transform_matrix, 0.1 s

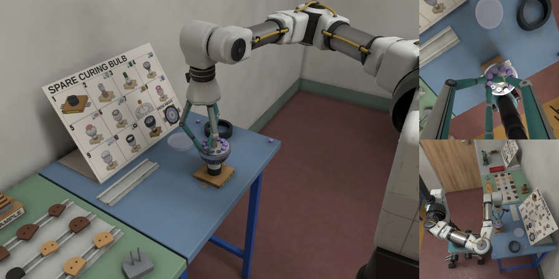R 507 -71 117, -2 -3 -100, -87 -50 3, 18, tips 0 -15 200, 13 8 199, -14 8 199. Base. Camera 100 528 644, 45 -69 -57, -83 -55 0
matrix: 0.501 -0.865 -0.015 0.507 -0.865 -0.501 -0.026 -0.071 0.015 0.026 -1.000 0.117; gripper: 0.018; thumb: 0.000 -0.015 0.200; index: 0.013 0.008 0.199; middle: -0.014 0.008 0.199
base: 0.000 0.000 0.000

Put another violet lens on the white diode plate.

matrix: 0.502 -0.865 -0.015 0.507 -0.865 -0.501 -0.026 -0.071 0.015 0.026 -1.000 0.117; gripper: 0.019; index: 0.013 0.008 0.200; middle: -0.015 0.008 0.199
